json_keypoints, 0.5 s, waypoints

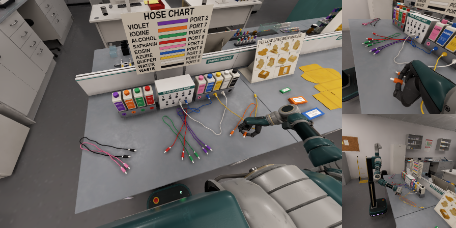R 293 -497 868, -31 33 -89, 76 65 -2, 2, tips 18 34 106, 18 57 108, 6 45 63, -10 41 57, -22 42 51. Base. Head -15 56. Camera 120 -25 1512, 54 -14 -83, -26 -97 0
{"arm": {"points": [330.2, -536.3, 975.4, 285.0, -504.0, 868.5, 301.6, -489.7, 868.0], "thumb": [17.5, 34.0, 106.1], "index": [18.4, 57.2, 107.8], "middle": [6.2, 44.7, 62.6], "ring": [-9.6, 41.3, 56.6], "little": [-21.8, 41.7, 50.8]}, "base": [0.0, 0.0, 0.000], "head": [-0.262, 0.978]}

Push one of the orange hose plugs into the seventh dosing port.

{"arm": {"points": [326.2, -535.7, 977.3, 281.9, -502.3, 870.4, 297.0, -489.3, 870.1], "thumb": [18.0, 41.0, 102.8], "index": [19.5, 49.9, 104.3], "middle": [6.2, 44.7, 62.9], "ring": [-10.2, 42.1, 56.2], "little": [-21.3, 41.3, 50.9]}, "base": [8.1, -9.9, 0.000]}
